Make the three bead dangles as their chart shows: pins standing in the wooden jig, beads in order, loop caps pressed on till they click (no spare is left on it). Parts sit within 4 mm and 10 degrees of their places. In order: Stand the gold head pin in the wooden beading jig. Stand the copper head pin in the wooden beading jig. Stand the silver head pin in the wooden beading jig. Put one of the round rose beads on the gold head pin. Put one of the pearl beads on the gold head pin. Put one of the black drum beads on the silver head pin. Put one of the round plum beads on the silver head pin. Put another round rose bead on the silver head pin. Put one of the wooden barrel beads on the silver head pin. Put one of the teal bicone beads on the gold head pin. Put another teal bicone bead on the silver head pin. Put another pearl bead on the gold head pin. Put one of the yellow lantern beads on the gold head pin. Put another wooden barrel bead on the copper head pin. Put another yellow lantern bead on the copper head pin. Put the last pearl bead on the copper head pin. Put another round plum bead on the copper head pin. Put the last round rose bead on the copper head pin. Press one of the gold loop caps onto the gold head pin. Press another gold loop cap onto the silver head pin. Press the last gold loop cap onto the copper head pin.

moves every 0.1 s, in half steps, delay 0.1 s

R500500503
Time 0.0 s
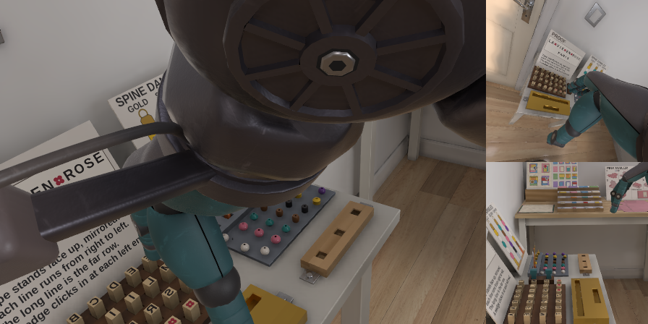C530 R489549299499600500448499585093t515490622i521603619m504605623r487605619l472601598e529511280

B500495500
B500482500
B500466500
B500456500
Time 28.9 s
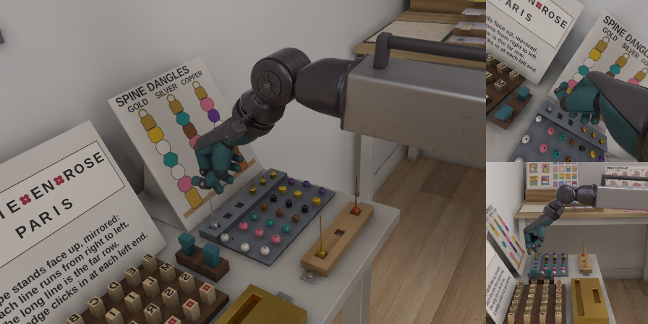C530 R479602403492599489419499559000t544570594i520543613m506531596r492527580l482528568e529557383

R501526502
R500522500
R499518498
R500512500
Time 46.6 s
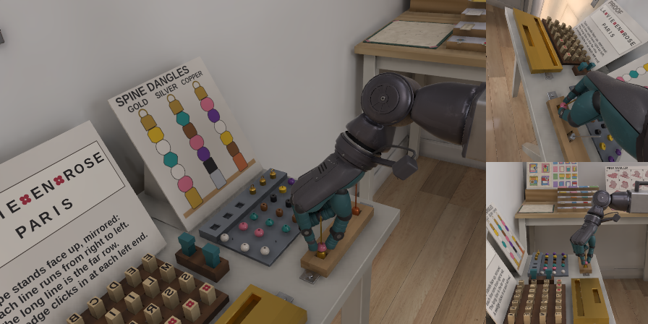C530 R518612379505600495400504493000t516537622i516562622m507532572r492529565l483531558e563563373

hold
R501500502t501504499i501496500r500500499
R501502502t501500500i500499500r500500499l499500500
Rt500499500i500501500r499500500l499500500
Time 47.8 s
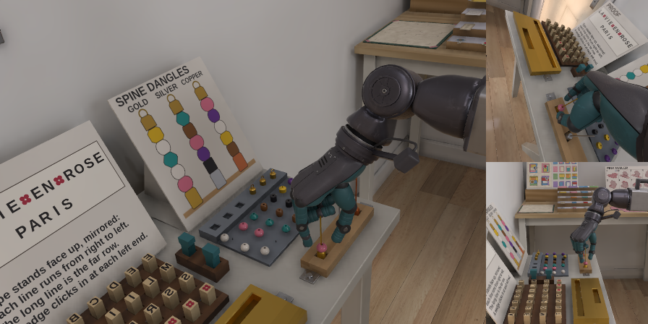C530 R518606379505600495400504493011t515526622i515572623m507533578r492530572l482531564e564558373

R501430502i500499500m499501506r500501503l501500505
R501438502r500501503
R500452503i500498500m500501503r500500502
R500474503m500501502r500500502l500501502
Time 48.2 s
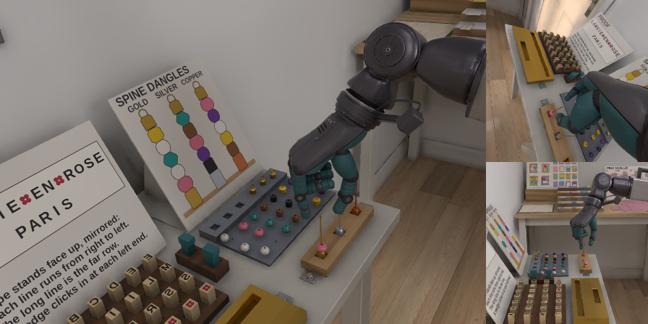C530 R518594379505600495400504493012t515525621i515571623m506534584r492531577l483531568e563548373

Rm500501502
Rm500501502
Rm500502501l500501501
R498500504i500501500m500502501l500501501
R477504509500498500500t500504500i500498500
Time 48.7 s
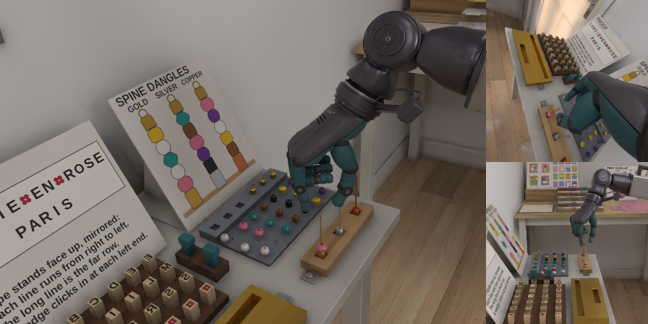C530 R518593379505600495400504493012t515525621i515570623m507535586r492531578l482531570e563547374

R452512516
R433530520500498500500
R428548521500498500500i500497500
R433562520500496500500
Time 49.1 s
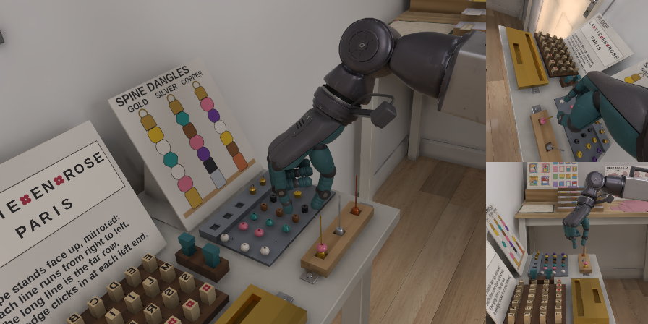C530 R508597382505600495400505492008t515529621i515568623m506537586r492531578l482532570e551551378

R445566516t500499500i500501500
R464560512501498502500t501507498i501494499m500499499r500500498l500500499
R483546508t500500501i500499500m500500501r499500500l500500501
R495526504t500503500i500496500m500499500r500500499l500500501
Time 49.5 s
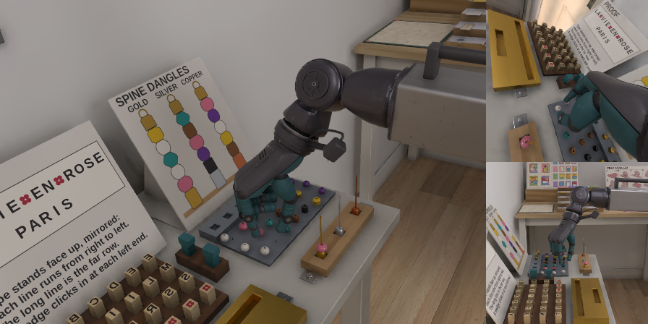C530 R497610385506600495401505489004t516532621i516565622m506536586r492531578l482532570e542562381

Rt501510497i502489498m500499497r500499497l501500498
Rt500498500i500501500m499500500r500500499l500501501
Rm500501501r500500501
Rm500501502r500500501
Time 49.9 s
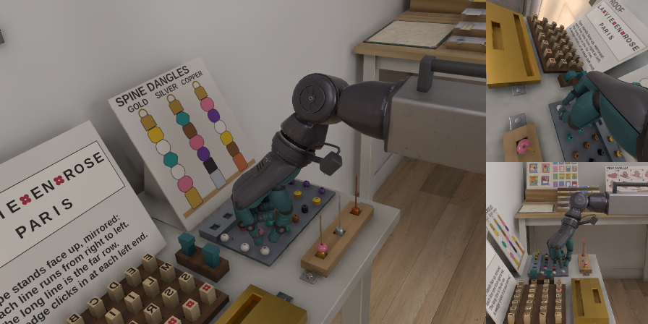C530 R497612385505600495401505489000t516535620i516561622m506536585r491531577l482532569e542563381

hold
Rl501500500
hold
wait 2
R501512502
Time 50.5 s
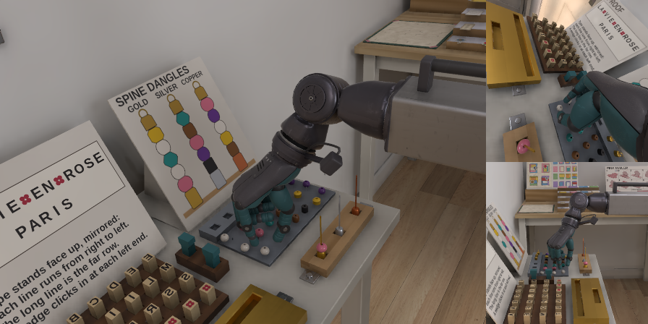C530 R497612385505600495401505489007t515529622i515566623m506536587r491531578l482532570e542563381

R501524502
R500524500
R500516500
R501508502
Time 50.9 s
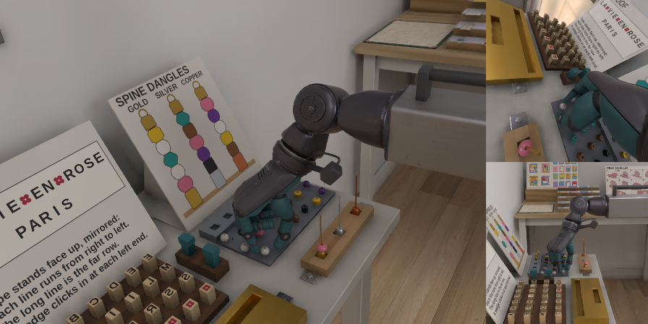C530 R497616385505600495401505489007t515529622i515566623m506536587r491531578l482532570e542566381

hold
R501500502
hold
Rt500501500i500501500
Rt500504501i500498500
Rt500504500
Rt500505500
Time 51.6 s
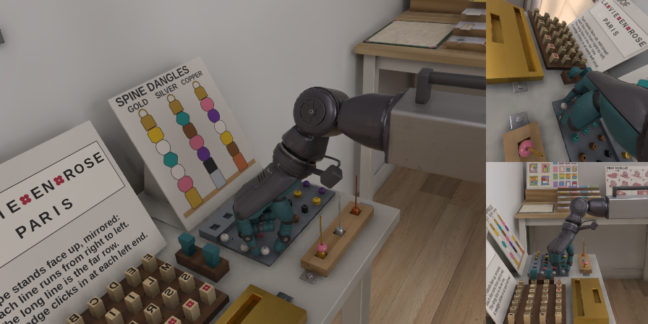C530 R497617385505600495401505489006t515530622i515565623m506536587r491531578l482532570e542567380

Rt500505500i501497500
Ri501495499
Rt500504500
Rt500504500i500501500
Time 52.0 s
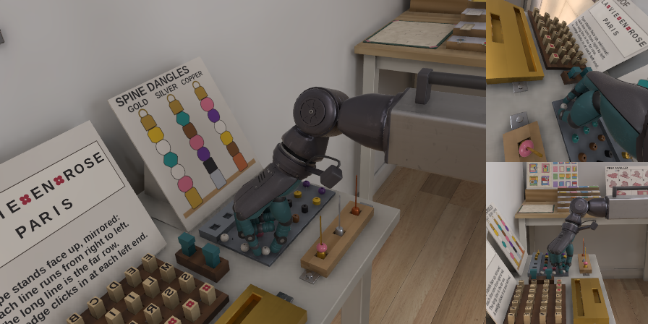C530 R497617385505600495401505489000t515536622i516562622m506536587r491531578l482532570e542567380

Rt500502499i499502500
Rt500506497i500497499m500499498r500499497l501500498
Rt501506497i501492499m500498496r500499496l501499496
Rt500505498m500498496r500499496l502499496
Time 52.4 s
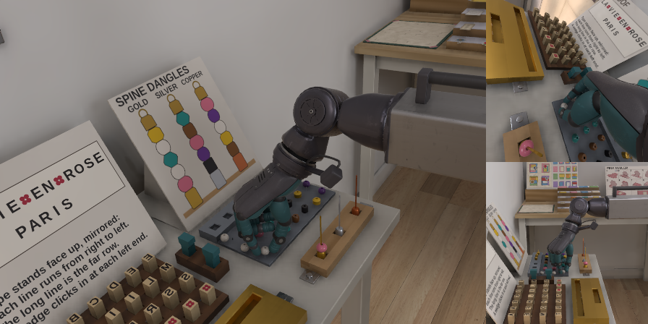C530 R497617385505600495401505489000t515538622i516564622m506536586r492531578l482532570e542567380

Rm500498496r500499496l502499496
Rt500507498i501492498m500498496r500499496l502500496
Rm500498496r500499496l501499496
Rt500504499i500497499m500499496r500499496l500500497
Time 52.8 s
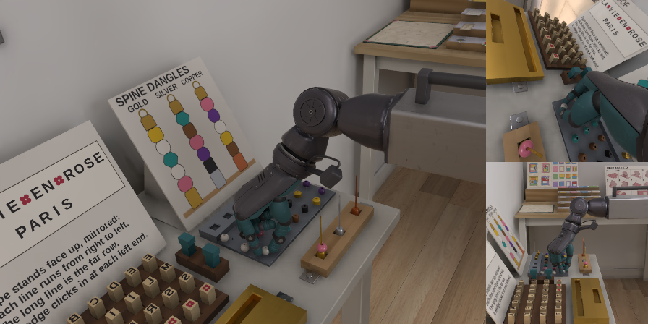C530 R497617385505600495401505489000t515538621i516561622m506534581r492530573l484531563e542567380

R501494502m501499496r500499496
R501484502t501504499m500500497r500500497l500500501
R504466502m500500499r500501499
R511450502
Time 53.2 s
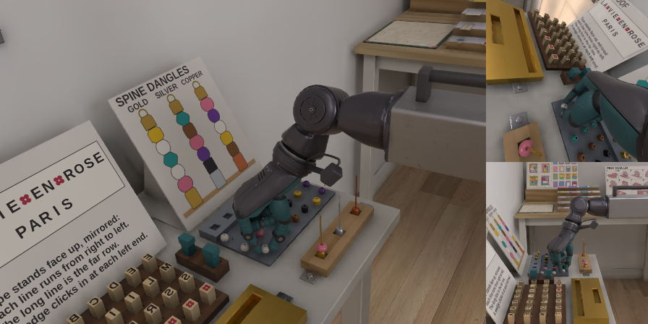C530 R497615385505600495401505489000t515538622i516562622m507533578r492529569l483531561e542565380

R529432499
R551422495
R567424493
R574436492i501495499
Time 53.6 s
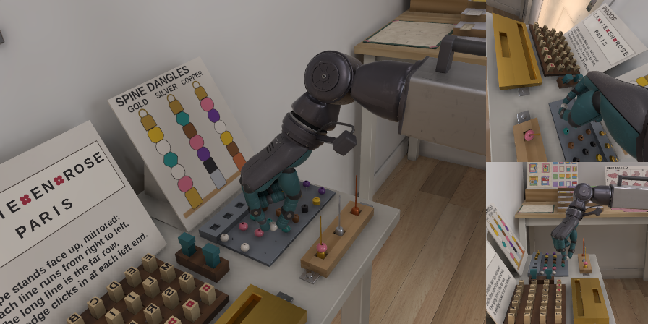C530 R503603384505600496401505490000t515538622i516562622m507533577r492530570l483531562e548555379

R570462493t501506498i501494499m500500499r500500498
R558486494i501493499m500500498r500500497l501501500
R533498498t501507498i501493499m500500497r500500496l501500499
R513500500t501508497i501492498m500500496l501500498
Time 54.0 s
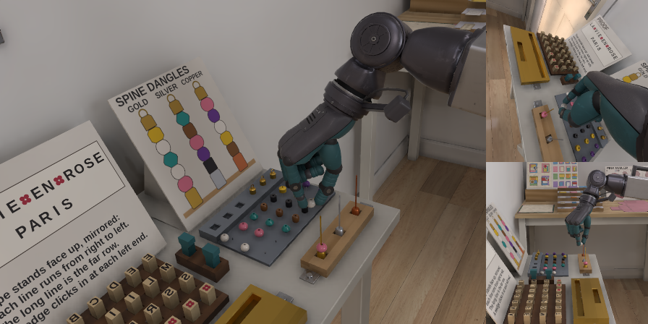C530 R517594382505600496401504490000t515538622i516562622m507533576r492530569l483531561e562548376

Rt501509497i501492498r500499496l501500498
Rm500499497r499500496
R501500502
R505502496t501506498i501495499m500499500
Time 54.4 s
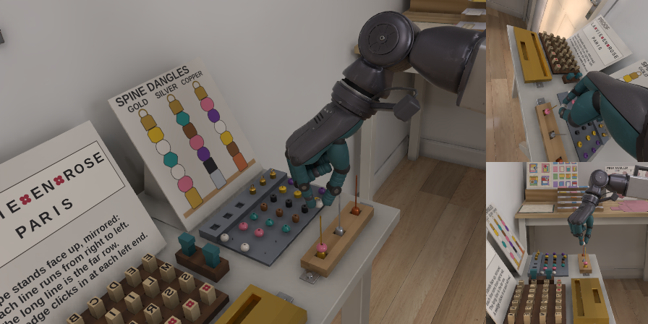C530 R518594382505600496401505489000t515538622i516561622m507533572r492529566l483531558e562548376

R506502491t501505499i501496499m500500503r500500501l500500503
R505504486500500503500m500501504r500500502l500500504
R505504486m500501504r500500502
R502506493i500495499m500501503r500500501l501501503
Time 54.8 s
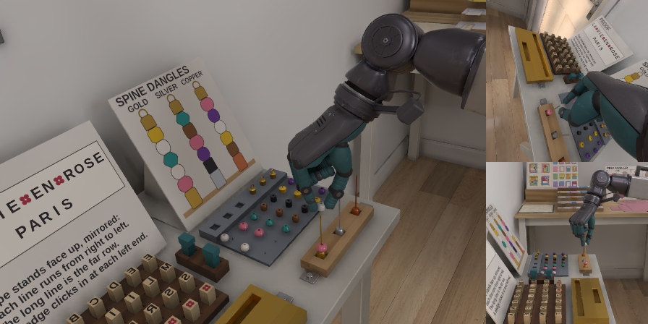C530 R519595379504600495401504490000t515538622i516562622m507533575r492529568l483531561e564549374

R498506501
R495508504
R496508505
R500510503
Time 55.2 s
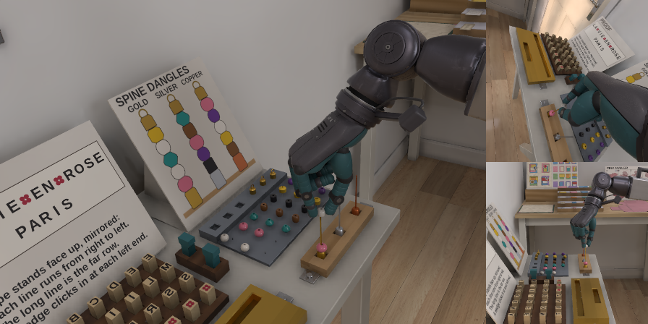C530 R518596379504600495401504489000t515538622i516562622m507534577r492529569l483531562e563550374

R501514502m500500501r499500500l500500502
R503522500
R502532503
R502538503
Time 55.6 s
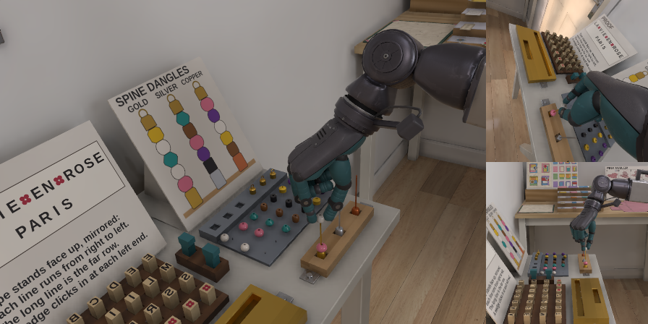C530 R518599379504600495401504489000t515538622i516562622m507534577r492530570l482531563e563552374

R501536502
R501534502
R501528502
R501518502
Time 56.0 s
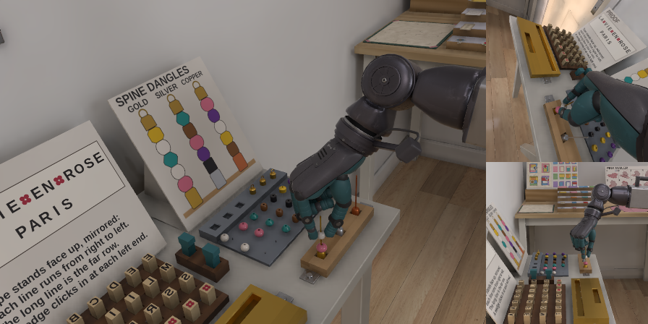C530 R518607379504600495401504489000t515538622i516562622m507534577r492530570l482531563e563559374

hold
hold
hold
hold
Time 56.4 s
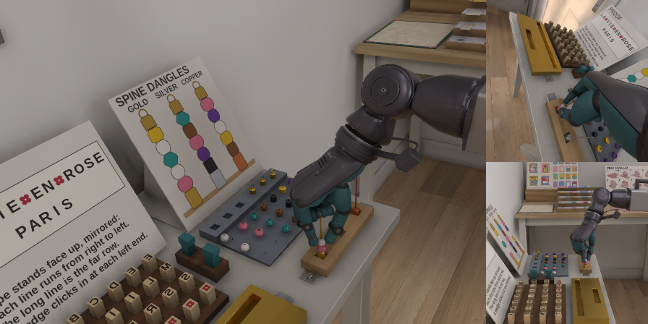C530 R518609379504600495401504489000t515538622i516562622m507534577r492530570l482531563e563561374

Rt501504499i501496499
R501502502t500501500i500499500r500500499l501500500
Rt500499500i500501500r500500499l500500499
Rr499500500l500500501
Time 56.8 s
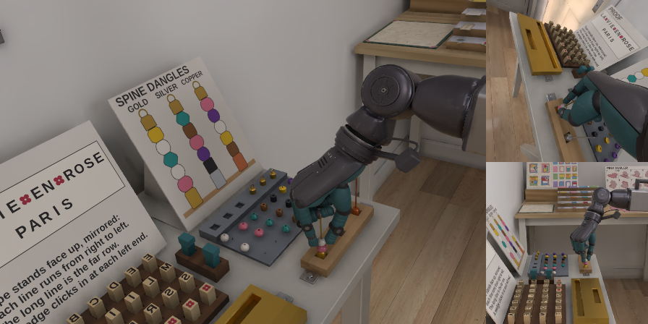C530 R518609379504600495401504489000t515538623i516563622m507534578r492530570l482531563e563561374

Rt500499500i500501500r499500500l500500501
R501498504t500499500r500500501
R501490504t500497500i499503500r501500500
R501480502t500492500i499507501m500501502r500500502l501501502
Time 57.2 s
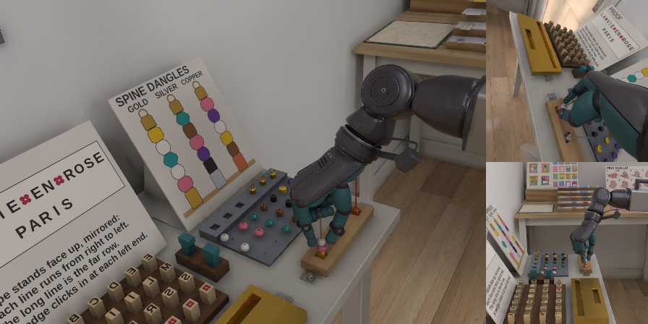C530 R518609379504600495401504489000t515536623i516564622m507534578r491530571l482531563e563560374

R501456502t500489500i499509501m500501505r500501503l501500504
R501436502t500491499i500506500m500501505l500501506
R501432502i500502500m500501505r500501503l500500504
R501442502i500499500m500501503r500501503
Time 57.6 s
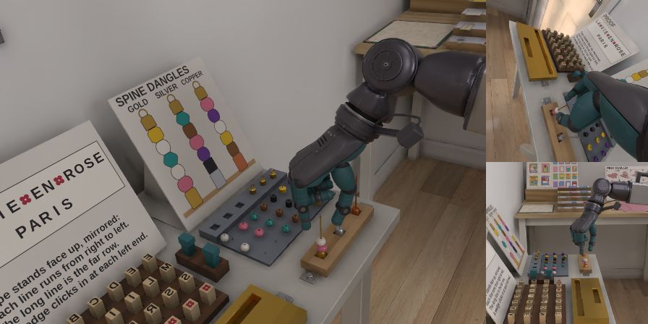C530 R518597379504600496401503489013t515526622i515572623m507535583r492531575l482531568e563551374

R500466503i500498500m500501503l500501502
Rl500501502
Ri500499500r500500501
hold
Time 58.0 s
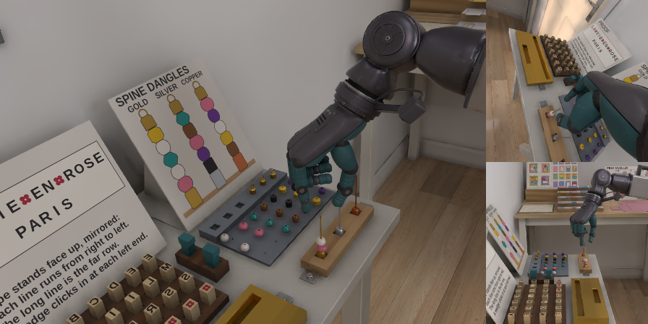C530 R518593379504600495401504489013t515525622i515570623m507536586r492531578l482532570e563547374

R502500506t500501500i500498500
R500502527t500504500i500496499
R497504552500504500500
R493512575500506500500t500501500i500497500
R493522585500506500500t501509497i502489498m500500498r500499497l501500499
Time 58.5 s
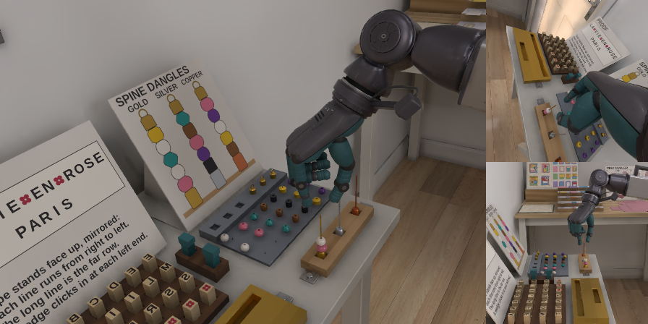C530 R518593384504600495401504490008t515528622i515566622m507536586r492531578l482532570e562547378

R493538585500508500500t500501500i500503500m500500501r499500500l501500501
R494550579500510500500t500498501i500503501
R495556571502510499500t500506498i500496499m500500499r500500499l501500500
R495556561502508499500t500499501i499504501m500501500r501500500l500501501
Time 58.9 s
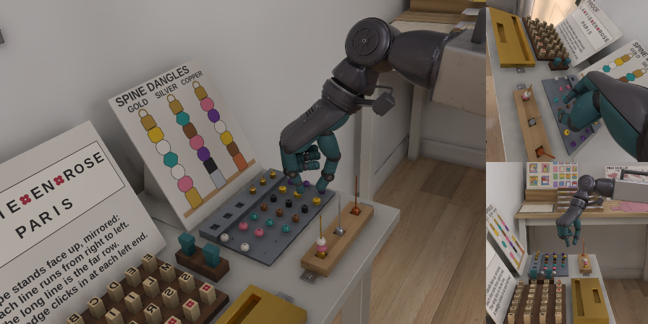C530 R516602403504600494400504497006t515530621i516566623m507536587r491531578l482532570e559556395

R498550541i500502500
R501540522500502500500t500503500i500499500m499500500r500500499l500501500
R502520509t501515495i502485497m500498496r500499496l501499497
Rt500498500i500501500m500500501r499500500l501500500
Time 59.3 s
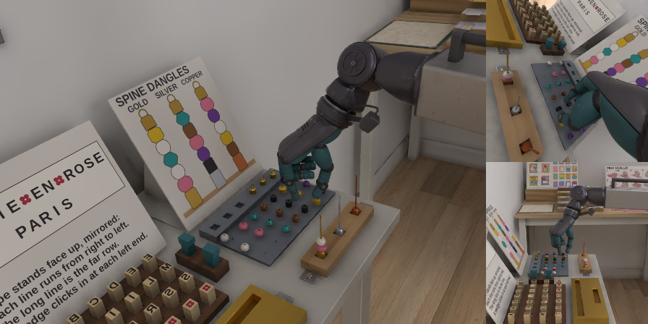C530 R515612410505600494400505500002t515533621i516563622m506536586r492531578l482532570e559563400

R500500500i499505501
hold
R501500502
hold
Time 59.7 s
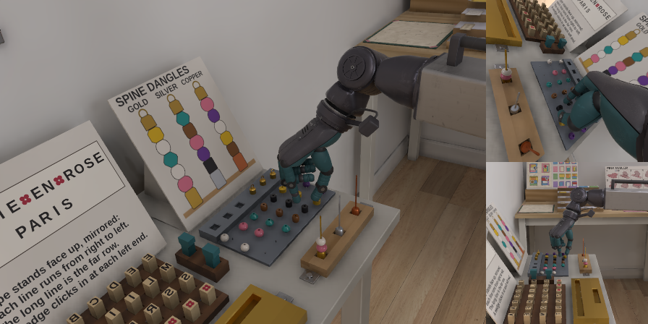C530 R515612410505600495400505500005t515531621i515565623m506536587r491531578l482532570e559563400

R501506502
R500520500
R500526500
R500522500
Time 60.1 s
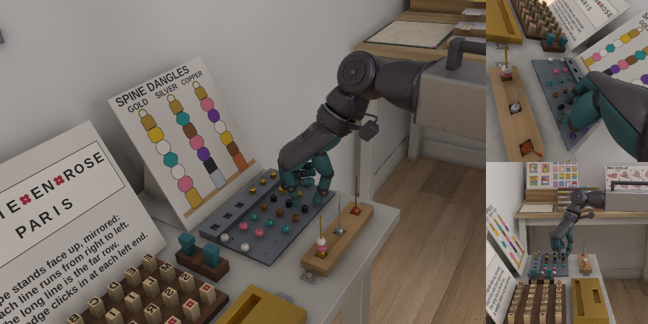C530 R515615410505600495400505500007t515529622i515565623m506537587r491531578l482532570e559565399

R501514502
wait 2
R501502502t500501501i500498500
Rt500504500i501495499
Rt500505500
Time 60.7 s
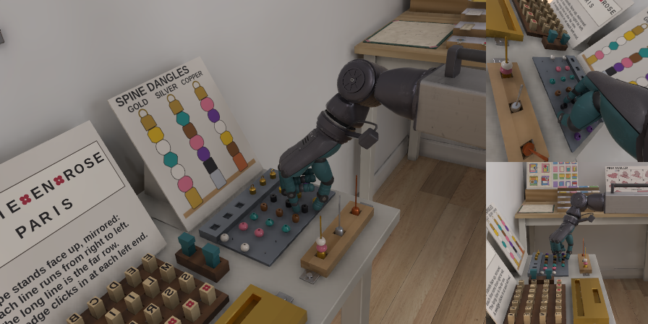C530 R515617410504600495400504500006t515530622i515565623m506537587r491531578l482532570e559567399

Rt500505500
Rt500505500i499504501
Rt500505500i499508501
Rt500506500i499507501
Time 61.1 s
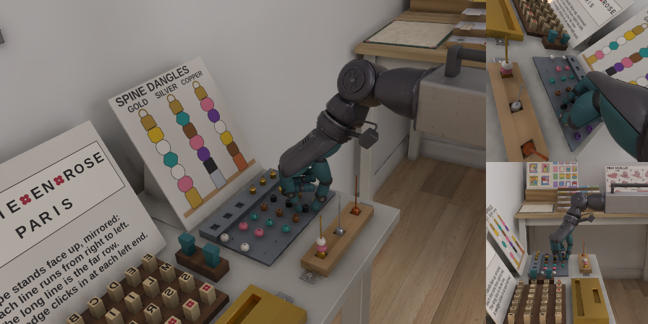C530 R515617410505600495400505500001t515533622i516562622m506537587r491531578l482532570e559567399

Rt500506499
Rt500507499
Rt500506499
hold
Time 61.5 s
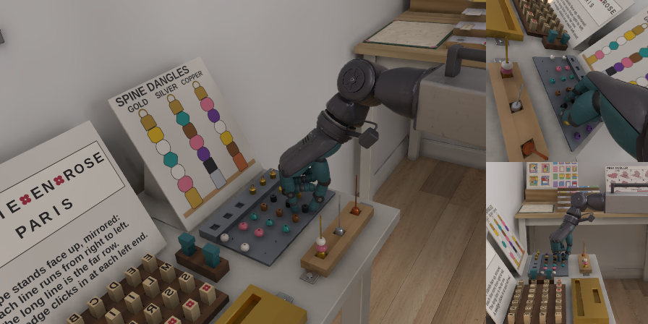C530 R515617410505600495400505500000t515538622i515568623m506537587r491531578l482532570e559567399

Rt500504500
Rt500502499i501496500m500499499
Rt500506497i501491499m500498496r500499497l501500498
Rt500508496i501490498r501499496l502499496
Rt501509497i501492499m500498496r501499496
